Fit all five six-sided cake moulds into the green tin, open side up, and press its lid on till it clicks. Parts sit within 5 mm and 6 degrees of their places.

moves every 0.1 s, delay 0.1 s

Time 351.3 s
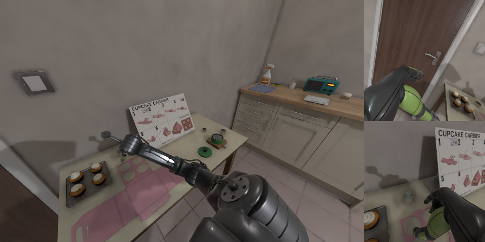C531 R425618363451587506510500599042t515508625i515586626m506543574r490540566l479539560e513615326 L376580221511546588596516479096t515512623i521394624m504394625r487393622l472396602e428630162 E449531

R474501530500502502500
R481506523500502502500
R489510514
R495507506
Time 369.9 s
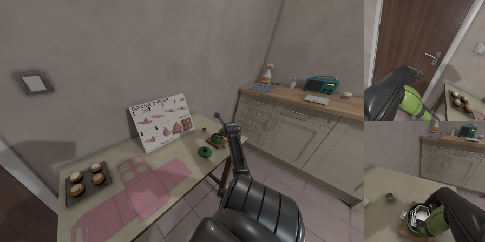C531 R559625408466585540576500564019t515523624i515569625m507545562r490543556l478542551e559624306 L376580221511546588596516479096t515512623i521394624m504394625r487393622l472396602e428630162 E449531

Rt500498500i500502500
Rt500496500i500504500
Rt500496500i500504500
Rm500500501
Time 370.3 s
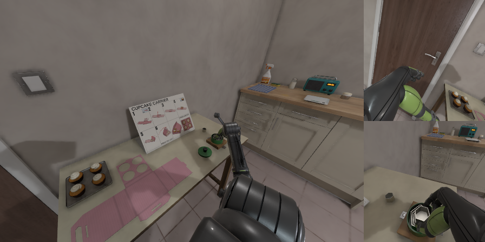C531 R559625408466585540576500564024t515520624i515573626m507545562r490543556l478542551e559624306 L376580221511546588596516479096t515512623i521394624m504394625r487393622l472396602e428630162 E449531

Rt500499500m500499505r500499502l500499501
Rm500499506r500498506l501498505
R499497500t500497500i500503500m500500506r500498504l500498504
R498490504500498500500m500500506r500497504l501499506e505494505
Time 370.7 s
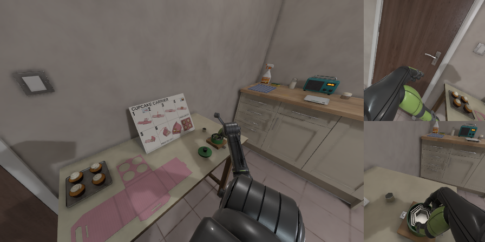C531 R559625408466585540576500564026t515519624i515575626m507544567r490541559l478540554e559624306 L376580221511546588596516479096t515512623i521394624m504394625r487393622l472396602e428630162 E449531

R495482509500496500500m500499505r500499505l500499504
R489481520500493499500m500499504l501499504
R484485530500489499500l500500502
R480491538500487500500r500500502
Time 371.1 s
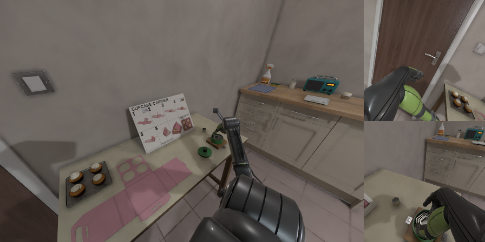C531 R556619414463585537571500570030t515516624i515577626m506544573r490540565l479539559e561620311 L376580221511546588596516479096t515512623i521394624m504394625r487393622l472396602e428630162 E449531

R478496541501486500500r500500501
R478500541501487500500
R480503538500488500500
R485509528501491500500
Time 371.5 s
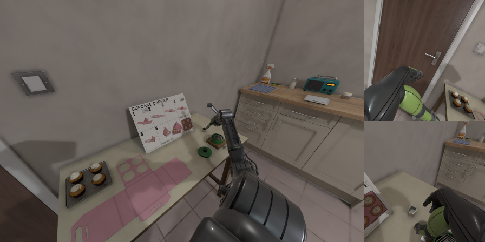C531 R547618431457585529556500583030t515516624i515577626m506544574r490540566l478539559e559609324 L376580221511546588596516479096t515512623i521394624m504394625r487393622l472396602e428630162 E449531

R490513517501495500500
R495510507
hold
R499499499
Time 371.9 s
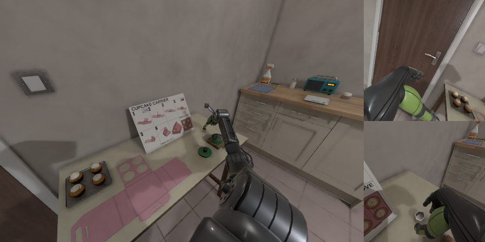C531 R544623438455585526550500586030t515516624i515577626m506544574r490540566l478539559e556604330 L376580221511546588596516479096t515512623i521394624m504394625r487393622l472396602e428630161 E449531

hold
R499500500t500501500i500498500
R500505504500499500500t500505499i500494499
R501511507t500503500i500498500
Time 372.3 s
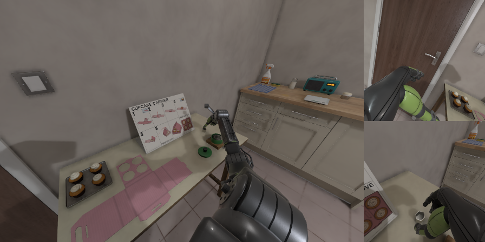C531 R544623438455585527550500586029t515516624i515576626m506544574r490540566l478539559e555604330 L376580221511546588596516479096t515512623i521394624m504394625r487393622l472396602e428630162 E449531

R499517507501499501500t500506499i501494499
R497522505t500500501i500501500
R497520502500500500500t500499500
R499513501t500504500i500495500
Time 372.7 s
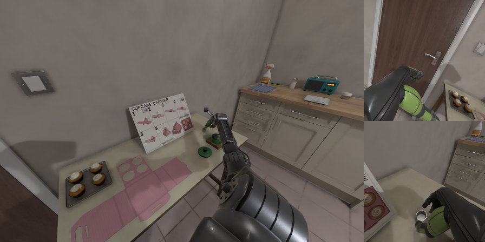C531 R544632441454585526549500587023t515520624i515573625m507544574r490540566l478539559e553604331 L376580221511546588596516479096t515512623i521394624m504394625r487393622l472396602e428630161 E449531

R499507500t500512500i500489500
R499503499i500489500
Rt500502500i500498500
R500500499t500505498i501494498m500500499r500501499l501500499
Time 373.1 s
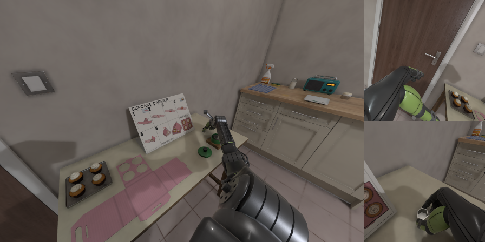C531 R543635441454585526549500587013t515527625i515566626m507544574r490540566l478539559e552604331 L376580221511546588596516479096t515512623i521394624m504394625r487393622l472396602e428630162 E449531

Rt501510496i502489496m500500497r500500497l501500497
Rt501513496i502488496
Rt501514497i502487497m500500497r500500497
Rt501514497m500500497r500500497l500500498
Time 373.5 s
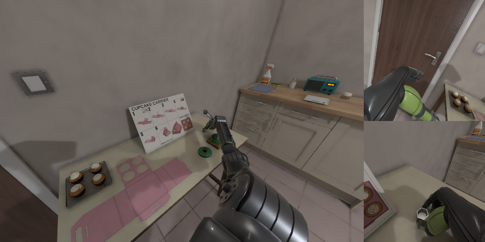C531 R544635441454585526549500587012t515527624i516565625m507544571r490540563l479539557e552604331 L376580221511546588596516479096t515512623i521394624m504394625r487393622l472396602e428630161 E449531

Rm500500497r500500497l501500498
Ri501487496m500500497r500500497l501501498
Rm500500497r500500497l500501498
hold
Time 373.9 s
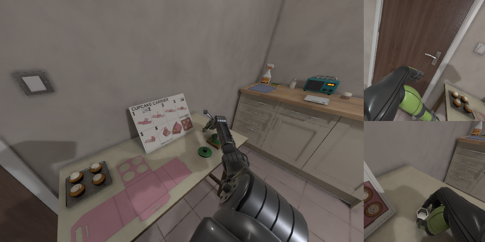C531 R544635441454585526549500587012t515527624i516565625m507544568r491540560l479540554e552604331 L376580221511546588596516479096t515512623i521394624m504394625r487393622l472396602e428630162 E449531

R500497499m500500497r500501498l500500498
R500488499500501500500
R500476499500502500500m500501497r499501498l500501498
R500462497500506500500
